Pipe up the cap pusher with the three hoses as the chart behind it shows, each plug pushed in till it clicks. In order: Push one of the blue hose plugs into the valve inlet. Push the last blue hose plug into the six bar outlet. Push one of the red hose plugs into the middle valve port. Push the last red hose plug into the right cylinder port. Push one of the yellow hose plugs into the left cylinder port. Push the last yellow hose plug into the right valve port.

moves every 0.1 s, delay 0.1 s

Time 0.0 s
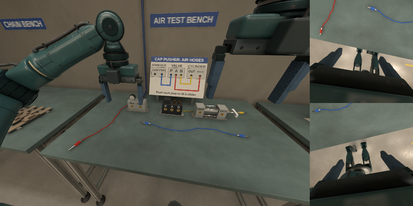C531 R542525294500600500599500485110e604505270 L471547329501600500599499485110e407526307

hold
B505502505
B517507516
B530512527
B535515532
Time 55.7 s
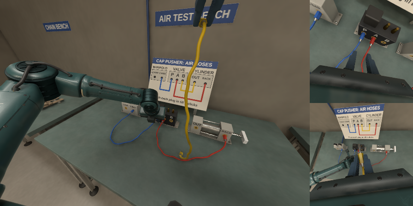C531 R524490319508574566599500487015e584482262 L499592357510587549598500480029e424522313

R507468536507501499500
R506474537506501499500
R505479537506501498500
R504484536505501499500
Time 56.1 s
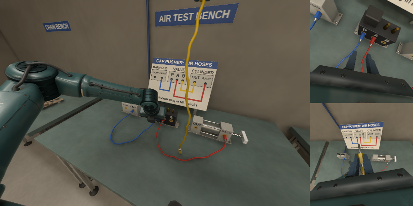C531 R527477334510568572599500486015e576481265 L499591357510587549598500480029e424522313

R503489535505501499500
R503494534504500499500
R502497531504500499500
R502498524
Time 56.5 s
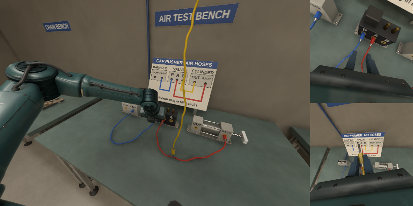C531 R528472351512563577599499485015e567483270 L499592357510587549598500480029e424522313

R501499515502501500500
R501499507
R500500502
hold
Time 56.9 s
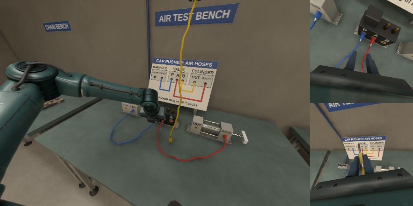C531 R528472355513562578599500484015e565483272 L499592357510587549598500480029e424522313

hold
hold
hold
hold
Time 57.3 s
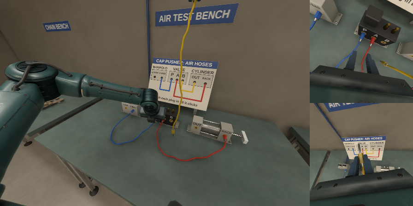C531 R528472355513562578599500484015e565483272 L499592357510587549598500480029e424522313

hold
hold
hold
hold
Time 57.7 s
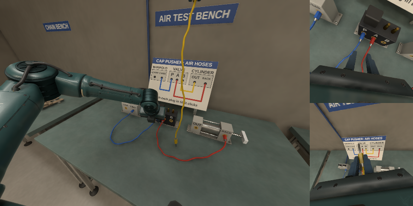C531 R528472355513562578599500484015e565483272 L499592357510587549598500480029e424522313

hold
hold
hold
hold
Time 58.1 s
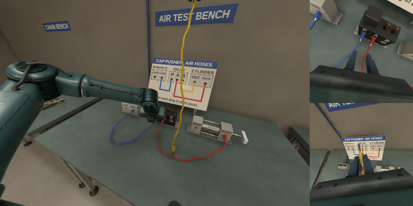C531 R528472355513562578599500484015e565483272 L499592357510587549598500480029e424522313

hold
hold
hold
hold
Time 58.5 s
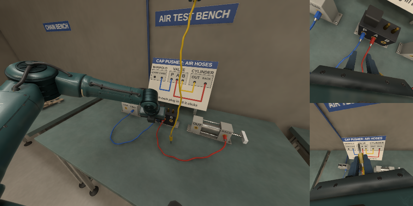C531 R528472355513562578599500484015e565483272 L499592357510587549598500480029e424522313

hold
hold
hold
hold
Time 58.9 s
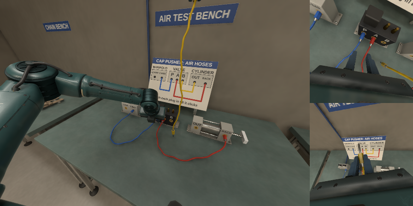C531 R528472355513562578599500484015e565483272 L499592357510587549598500480029e424522313

hold
hold
hold
hold
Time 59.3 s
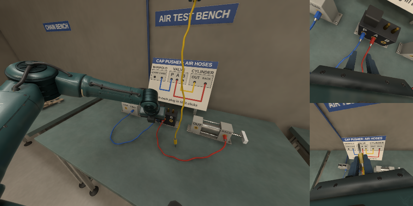C531 R528472355513562578599500484015e565483272 L499592357510587549598500480029e424522313

hold
hold
hold
hold
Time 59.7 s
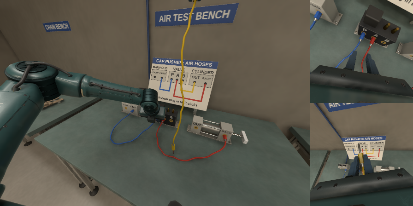C531 R528472355513562578599500484015e565483272 L499592357510587549598500480029e424522313

hold
hold
hold
hold
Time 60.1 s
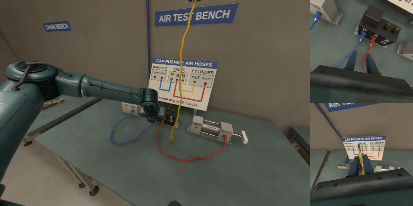C531 R528472355513562578599500484015e565483272 L499592357510587549598500480029e424522313

hold
hold
hold
hold
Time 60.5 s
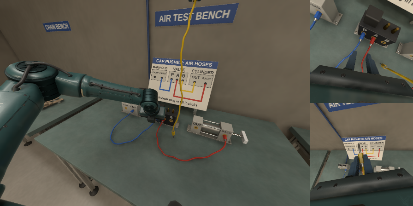C531 R528472355513562578599500484015e565483272 L499592357510587549598500480029e424522313

hold
hold
hold
hold
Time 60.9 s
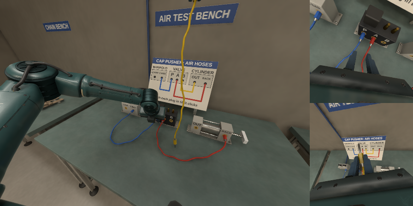C531 R528472355513562578599500484015e565483272 L499592357510587549598500480029e424522313

hold
hold
hold
hold
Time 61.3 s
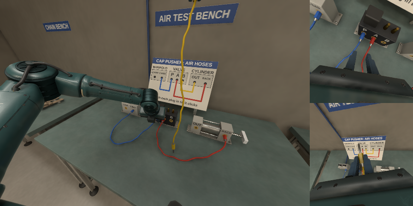C531 R528472355513562578599500484015e565483272 L499592357510587549598500480029e424522313

hold
hold
hold
hold
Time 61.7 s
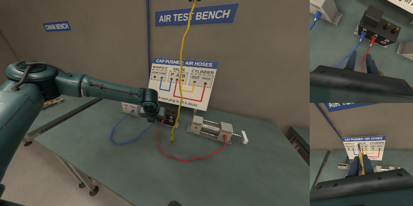C531 R528472355513562578599500484015e565483272 L499592357510587549598500480029e424522313

hold
hold
hold
hold
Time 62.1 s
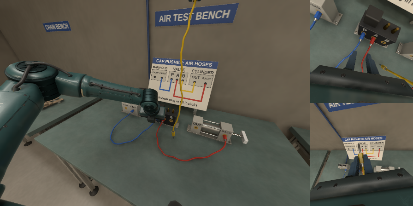C531 R528472355513562578599500484015e565483272 L499592357510587549598500480029e424522313

hold
hold
hold
hold
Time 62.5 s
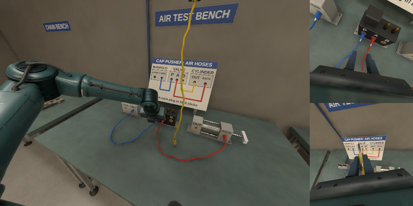C531 R528472355513562578599500484015e565483272 L499592357510587549598500480029e424522313

hold
hold
hold
hold
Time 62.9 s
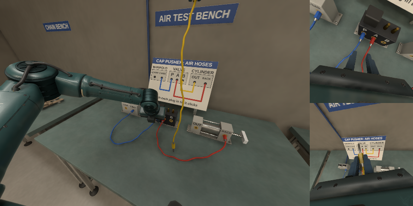C531 R528472355513562578599500484015e565483272 L499592357510587549598500480029e424522313

hold
hold
hold
hold
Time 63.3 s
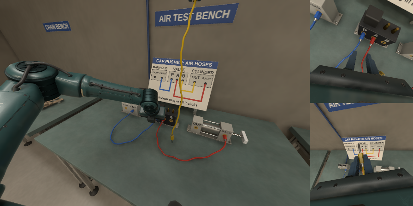C531 R528472355513562578599500484015e565483272 L499592357510587549598500480029e424522313

hold
hold
hold
hold
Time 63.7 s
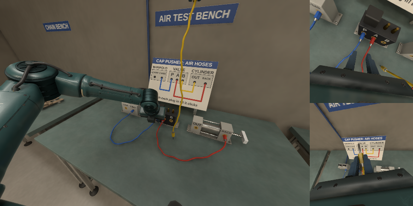C531 R528472355513562578599500484015e565483272 L499592357510587549598500480029e424522313

hold
hold
hold
hold
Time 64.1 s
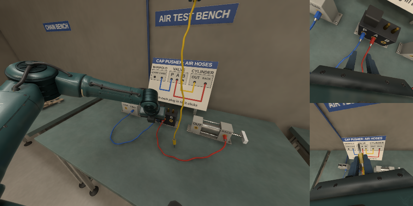C531 R528472355513562578599500484015e565483272 L499592357510587549598500480029e424522313

hold
hold
hold
hold
